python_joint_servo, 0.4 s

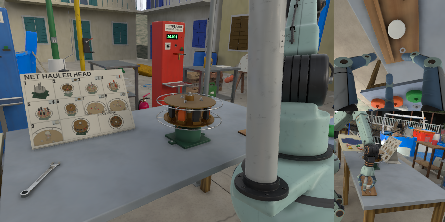R joints 66 47 87 6 44 -19, 189 -525 49, -6 0 -100, 62 -79 -4, 63, tips 0 -40 142, 34 20 142, -34 20 142. Torso joints 275. Base. Camera -271 539 403, 78 -54 -31, -56 -83 2
arm.servo_j([1.156, 0.823, 1.526, 0.102, 0.762, -0.323])
arm.gripper.move(0.063)
arm.move_thumb(0.000, -0.040, 0.142)
arm.move_index(0.034, 0.020, 0.142)
arm.move_middle(-0.034, 0.020, 0.142)
torso.move(0.275)
base.move(0.000, 0.000, 0.000)

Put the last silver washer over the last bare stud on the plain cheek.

arm.servo_j([1.155, 0.836, 1.529, 0.104, 0.746, -0.324])
arm.move_thumb(0.000, -0.039, 0.142)
arm.move_middle(-0.035, 0.020, 0.142)
